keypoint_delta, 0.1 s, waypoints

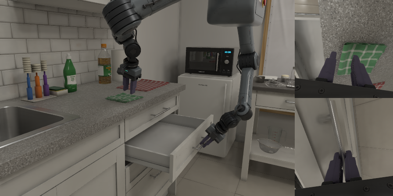R 318 568 1253, -54 78 31, 68 62 -38, 12. L -86 236 1141, -9 94 32, -79 -26 56, 33. Base. Camera 1220, 0 24 97, 100 -1 0

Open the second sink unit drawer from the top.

R589499451510509494494495502 L501500500500500500501499501 B501500500
